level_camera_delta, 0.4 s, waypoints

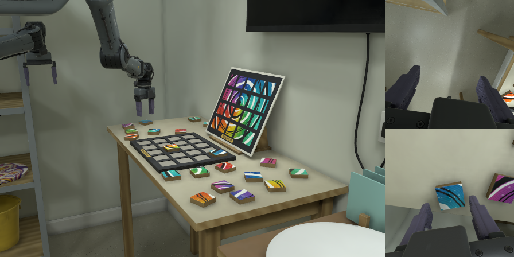R -233 390 1726, 0 100 0, -70 0 -71, 62. L -634 207 1515, 0 100 0, 91 0 42, 94. Base. Camera 1246, 0 26 96, 100 1 0

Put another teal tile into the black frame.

R498532499500500500500 B500500500
